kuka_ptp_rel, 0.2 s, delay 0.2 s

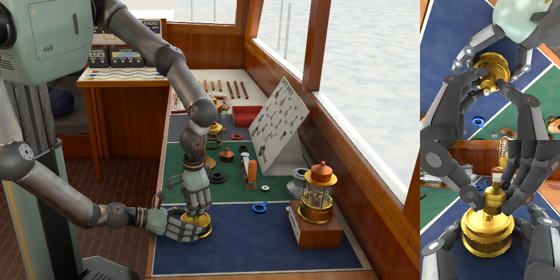R joints 40 22 -115 64 46 -6 151, 574 -5 32, 75 61 -26, 65 -75 10, 88, tips 0 -57 145, 23 74 147, 0 48 147, -23 47 147. L joints 65 -2 -81 43 -77 -24 101, 578 -3 86, -1 0 -100, -87 49 1, 26, tips 0 20 145, 23 -11 145, 0 -23 147, -23 -13 145. Torso joints 913. Base. Camera 1066 -861 810, -40 80 -45, 89 45 0

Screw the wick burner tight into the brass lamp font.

R: PTP_REL {A1 0.01, A2 -0.02, A3 0.00, A4 0.03, A5 -0.02, A6 -0.06, A7 -0.04}
R: GRIP(72.6)
L: PTP_REL {A1 -0.77, A2 2.33, A3 0.33, A4 3.73, A5 1.12, A6 -0.70, A7 0.61}
L: GRIP(10.2)
L: SET_thumb({thumb_x 0.0, thumb_y 1.4, thumb_z 0.9})
L: SET_middle({middle_x 0.0, middle_y -2.3, middle_z 1.2})
L: SET_ring({ring_x 0.0, ring_y -1.6, ring_z 0.0})
